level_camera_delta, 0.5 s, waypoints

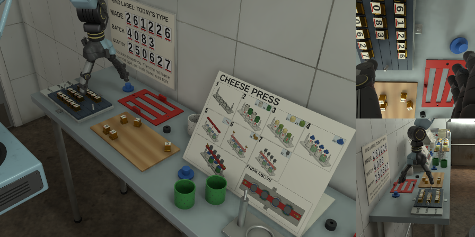R -285 638 1203, 3 100 2, 74 -3 67, 152, tips 0 -90 176, 30 100 174, 0 88 178, -30 85 178. Camera 735, 0 56 83, 100 -1 0

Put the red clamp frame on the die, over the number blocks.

R635496479498499502500t500500500i500489504m500501500r500501499
